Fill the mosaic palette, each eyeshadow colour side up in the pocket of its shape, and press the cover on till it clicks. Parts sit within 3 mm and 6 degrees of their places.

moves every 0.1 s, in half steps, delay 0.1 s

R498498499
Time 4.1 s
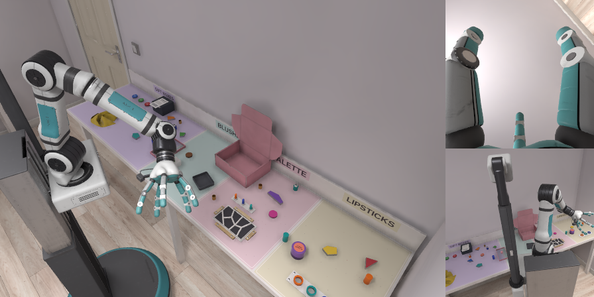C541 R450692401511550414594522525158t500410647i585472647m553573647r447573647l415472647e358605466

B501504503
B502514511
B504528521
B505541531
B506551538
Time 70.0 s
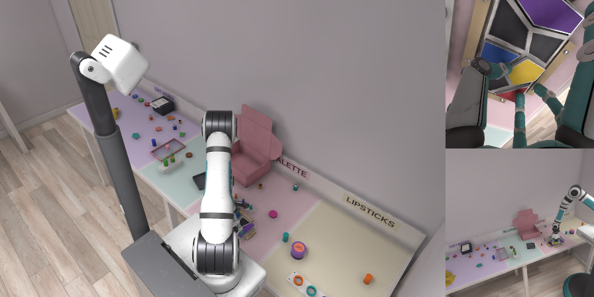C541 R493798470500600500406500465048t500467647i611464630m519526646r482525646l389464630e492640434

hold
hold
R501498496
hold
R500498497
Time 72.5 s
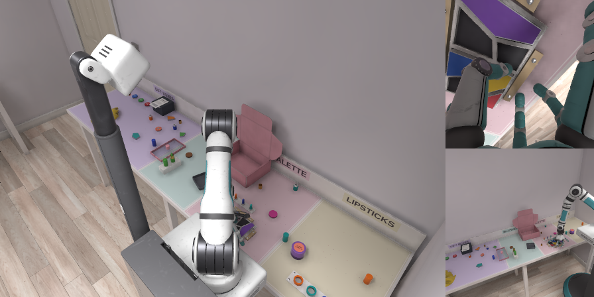C541 R493799457500600500406500465047t500468647i611464630m519526646r482525646l389464630e492637432

R500480497t500497500m501502500r497504500l498499499
R504460498503502500500
R520440502508508500500
R539428508515514498500
R557426514531524499500
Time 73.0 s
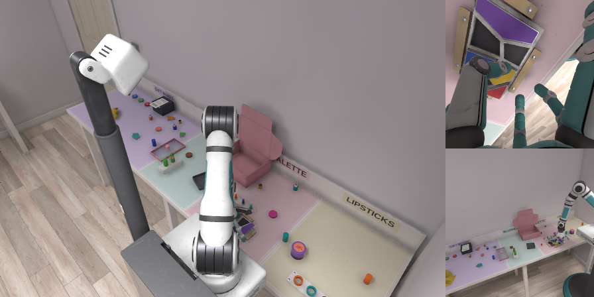C541 R497787458501600506404503471054t500465647i611464630m520528646r480528646l387463629e494628423

R569434517547532496500
R576446520552534493500
R579456520554534495500
R582464520554536495500
R585470523555534493500
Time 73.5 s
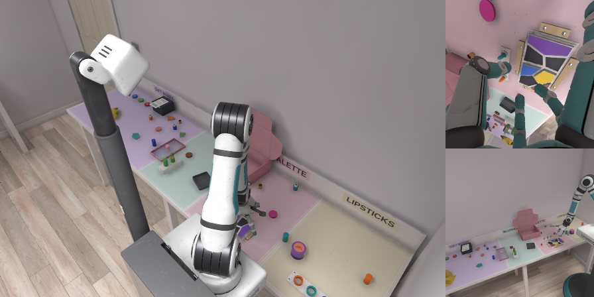C541 R518773466514586549401512507054t500465647i611463630m520528646r480529646l387463629e503620412

R587474523556534492500
R592474521553534492500
R599472522542534495500
R604470522530534503500
R606468520519532509500
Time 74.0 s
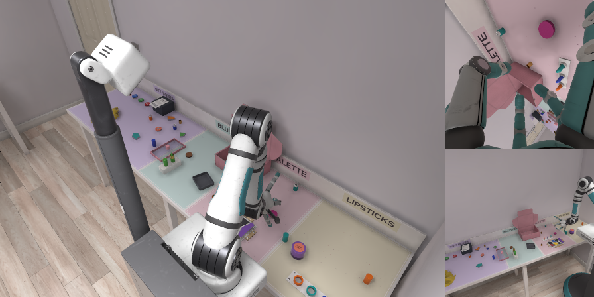C541 R545764474537559572409505542054t500465647i611463630m520528646r480529646l387463629e516627415

R604466519510530509500
R594468515506524508500
R578472512503518506500
R557478509501512501500
R536484505
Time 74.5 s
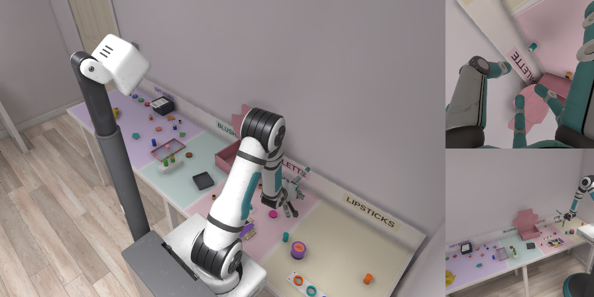C541 R569757478547557567420496559054t500465647i611463630m520528646r480529646l387463629e521624409

R516492501500502500500
R506496497500502500500
hold
hold
hold
B500502500
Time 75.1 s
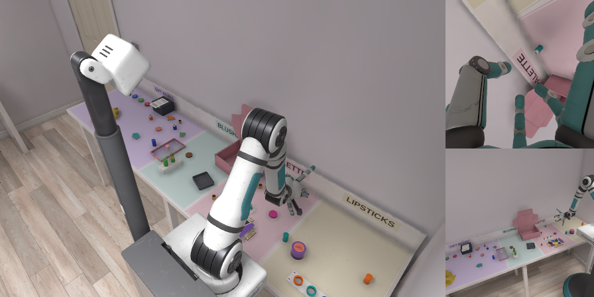C541 R572756479548557567420496560054t500465647i611463630m520528646r480529646l387463629e521624408

B500506500
B499510500
B499514500
B499518500
B498523500
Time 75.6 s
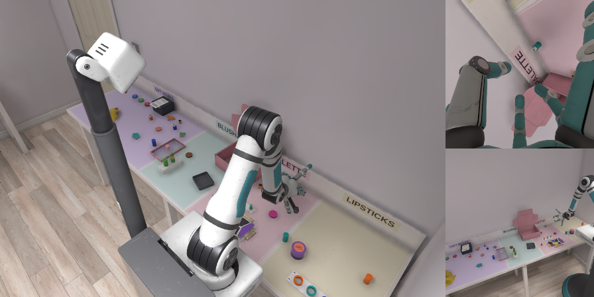C541 R568756482548557567420496560054t500465647i611463630m520528646r480529646l387463629e518624411

B498526500
B498530500
B498533500
B497536500
B497540500
